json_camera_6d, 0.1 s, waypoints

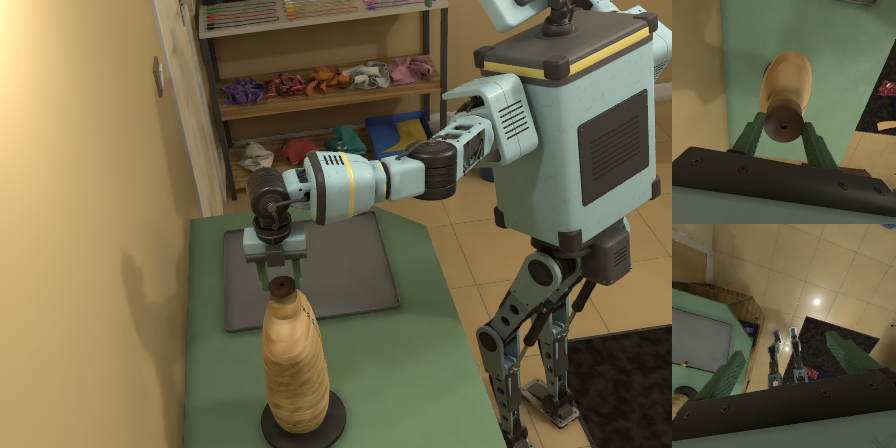R 301 -632 2154, 7 79 61, 79 -42 44, 110. L -103 111 1473, 7 79 61, 100 -8 -1, 51. Base. Camera 1395, -8 -79 -61
{"right": {"position": [0.301, -0.632, 2.154], "rotation": [-0.607, -0.452, 0.653, 0.791, -0.421, 0.444], "gripper": 0.110}, "left": {"position": [-0.103, 0.111, 1.473], "rotation": [-0.040, -0.612, 0.790, 0.997, -0.081, -0.013], "gripper": 0.051}, "base": [0.000, 0.000, 0.000]}

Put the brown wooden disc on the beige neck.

{"right": {"position": [0.300, -0.633, 2.153], "rotation": [-0.605, -0.452, 0.656, 0.793, -0.421, 0.441], "gripper": 0.110}, "left": {"position": [-0.104, 0.113, 1.476], "rotation": [-0.039, -0.612, 0.790, 0.997, -0.081, -0.014], "gripper": 0.041}, "base": [0.000, 0.000, 0.000]}
